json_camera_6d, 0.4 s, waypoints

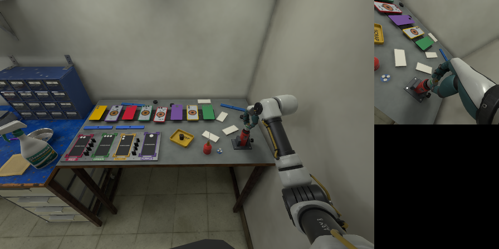R 296 -1 773, -1 70 72, -22 -70 68, 16, tips 15 30 124, 24 61 125, 6 62 126, -10 43 56, -22 42 51. Base. Head -13 42. Camera 682, 0 -73 -69
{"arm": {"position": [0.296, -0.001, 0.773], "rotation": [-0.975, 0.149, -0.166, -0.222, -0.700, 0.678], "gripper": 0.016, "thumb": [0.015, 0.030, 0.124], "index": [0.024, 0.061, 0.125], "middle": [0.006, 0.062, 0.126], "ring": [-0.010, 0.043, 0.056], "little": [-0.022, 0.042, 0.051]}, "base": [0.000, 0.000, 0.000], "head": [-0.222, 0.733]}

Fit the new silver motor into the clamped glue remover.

{"arm": {"position": [0.296, 0.003, 0.776], "rotation": [-0.975, 0.158, -0.158, -0.223, -0.697, 0.681], "gripper": 0.002, "thumb": [0.018, 0.047, 0.119], "index": [0.023, 0.053, 0.123], "middle": [0.006, 0.053, 0.122], "ring": [-0.010, 0.042, 0.056], "little": [-0.021, 0.042, 0.051]}, "base": [0.000, 0.000, 0.000], "head": [-0.221, 0.733]}
